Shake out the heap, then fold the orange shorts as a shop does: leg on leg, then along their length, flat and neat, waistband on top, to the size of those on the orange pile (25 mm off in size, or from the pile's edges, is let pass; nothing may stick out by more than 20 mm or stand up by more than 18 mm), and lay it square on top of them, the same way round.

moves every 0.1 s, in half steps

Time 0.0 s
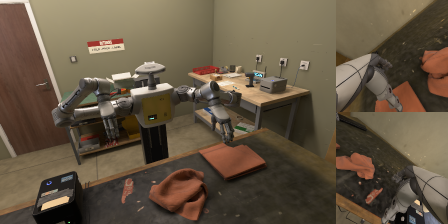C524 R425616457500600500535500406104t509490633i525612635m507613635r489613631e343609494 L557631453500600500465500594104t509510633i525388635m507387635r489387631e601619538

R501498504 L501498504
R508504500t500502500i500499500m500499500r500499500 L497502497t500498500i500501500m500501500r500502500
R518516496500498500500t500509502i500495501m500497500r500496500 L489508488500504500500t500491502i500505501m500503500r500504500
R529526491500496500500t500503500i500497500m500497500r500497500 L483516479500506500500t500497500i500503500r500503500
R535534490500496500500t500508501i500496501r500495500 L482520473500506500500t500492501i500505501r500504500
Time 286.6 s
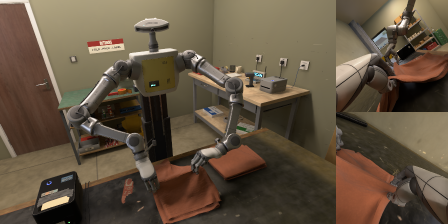C524 R473673415512599503535499406005t518544633i524564635m506565635r489561631e379602472 L525668434448583479577556531002t518454632i524437635m507436635r489441631e594593518

R501484504t501511496 L501482504t500490496
R500474502t501511496 L501472504t500490496
R499468502502500500500t501511496e501474485 L499468504t500490496
R501462504t501511496 L501464504t500490496
R501460504502500501500t501511496 L501460506t500490496
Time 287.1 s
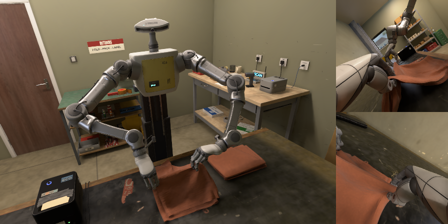C524 R473667415512599504535500406005t518544633i524564635m506565635r489561631e377597470 L525663434448583479577556532002t518454632i524437635m507437635r489441631e597589518

R499458506t501511496 L501456506t500490496
R499454506t501511496 L499454506t500490496
R499452506t501511496 L501452506t500490496
R499452506t501511496 L500450508t500490496
R502452508502500501500t501511496 L500450510t500490496
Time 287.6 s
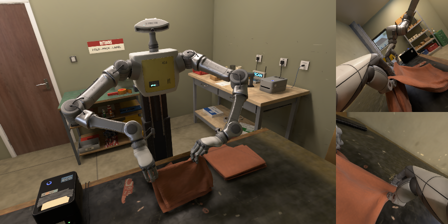C524 R473656416511599505535501406005t518544633i524564635m506565635r489561631e375591469 L525651435448583479577556531002t518454632i524437635m507437635r489441631e602581520

R500450508t501511496 L500450510t500490496
R500450510t501511496 L502448510t500490496
R500448510t501511496e498466490 L500448510t500490496
R500450510502500501500t501511496i499492498 L500448510t500490496
R500452510t501511496 L501450512t500490496
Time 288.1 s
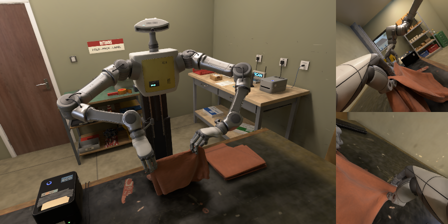C524 R473644418510599506535502406005t518544633i524564635m506565635r489561631e374583467 L525639436448583479577556532002t518454632i524437635m507437635r489441631e606572522

R501454512504498501500t501511496 L501452512t500490496
R501452514t501512496i499491497r500499500 L501452514t500490496e509464504
R502456516504500501500t501512496 L502454518t500490496e509462504
R502458518t501512495 L503456520t500490496
R503458520502500501500t501512495 L505458519t500490496
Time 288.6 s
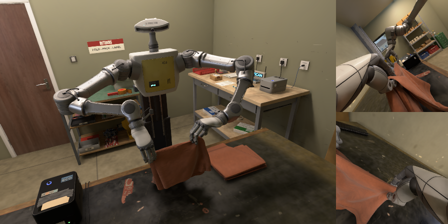C524 R473634420510599509535505406005t518544633i524563635m506565635r489560631e373576466 L525628439448583479577556531002t518454632i524437635m507437635r489441631e610563524

R505462521502498501500t501512495 L505462519t500490496
R505464521504498501500t501512496 L505464521t500490496
R503468520t501512496 L505466521t500490496
R503470520502500501500t501512495 L503468520t500490496
R503472520502500501500t501512495 L503472520t500490496
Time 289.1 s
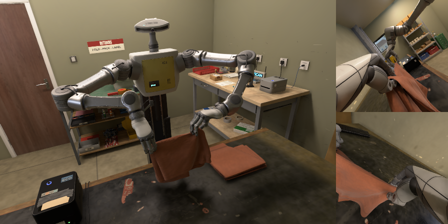C524 R474625426509599512536508407005t518544633i524563635m506565635r489560631e373571465 L526619444448583479577556531002t518455632i524437635m507437635r489441631e613557529

R504476518t501512495 L504476518t500490496
R504478516502500501500t501512496 L504478516t500490496
R503484514t501512496 L503482514t500490496
Rt501512495 Lt500490496
Rt501512495 Lt500490496
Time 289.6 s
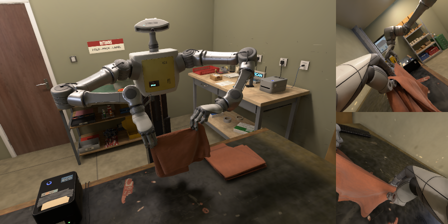C524 R475620429508599513535510407005t517544633i524563635m506565635r489560631e373569464 L527615447448583479577556531002t518455632i524437635m507437635r489441631e615554531

R499498502t501512495 Lt500490496
Rt501512495 Lt500490496
Rt501512495 Lt500490496
Rt501512496 Lt500490496
Rt501512496 Lt500490496
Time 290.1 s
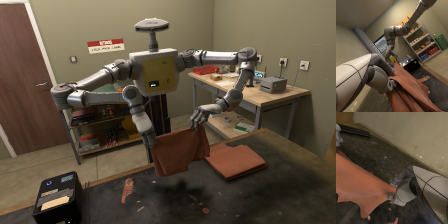C524 R475621429508599513536510407005t518543633i524563635m506565635r489560631e373569464 L527615447448583479577556531002t518455632i524437635m507437635r489441631e615554531

Rt501512496 Lt500490496
Rt501512495 Lt500490496
Rt501512495 Lt500490496
Rt501512495 Lt500490496
Rt501512495 Lt500490496
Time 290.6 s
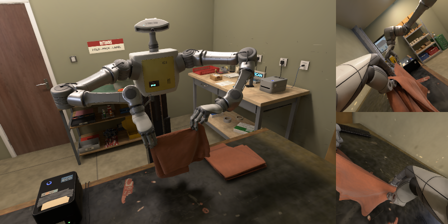C524 R475621429508599513536510407005t518543633i524563635m506565635r489560631e373569464 L527615447448583479577556531002t518455632i524437635m507437635r489441631e615554531

Rt501512495 Lt500490496
Rt501512496 Lt500490496
Rt501512496 Lt500490496
Rt501512496 Lt500490496
Rt501513495 Lt500490496
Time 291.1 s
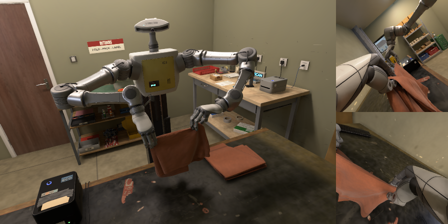C524 R475621429508599513536510407005t517543633i524563635m506565635r489560631e373569464 L527615447448583479577556531002t518455632i524437635m507437635r489441631e615554531

Rt501512495 Lt500490496
Rt501512495 Lt500490496
Rt501512495 Lt500490496
Rt501512495 Lt500490496
Rt501512495 Lt500490496
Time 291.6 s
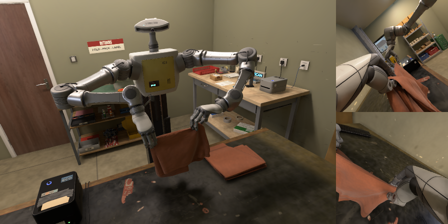C524 R475621429508599513536510407005t518543633i524563635m506565635r489560631e373569464 L527615447448583479577556531002t518455632i524437635m507437635r489441631e615554531

Rt501512496 Lt500490496
Rt501512496 Lt500490496
R501496506t501512496 L501496506t500490496
R507496513500498502500t501513495 L506496515499498502500t500490496
R513496520t501513495e514496491 L512496524497498505500t500490496
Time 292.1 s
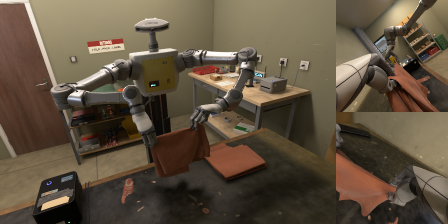C524 R475620429508599513536510407005t517543633i524563635m506565635r489560631e373569464 L527615448448583478576556532002t518455632i524437635m507437635r489441631e616554532

R518496523500496502500t501512495 L515498531497498505500t500490496
R518494525499496502500t501512495 L518498533497496505500t500490496
R518496527499496502500t501512495 L518498535496496507500t500490496
R521496530499496502500t501512495 L519498537496496507500t500490496
R522496532499496502500t501512495 L518498541496496507500t500490496
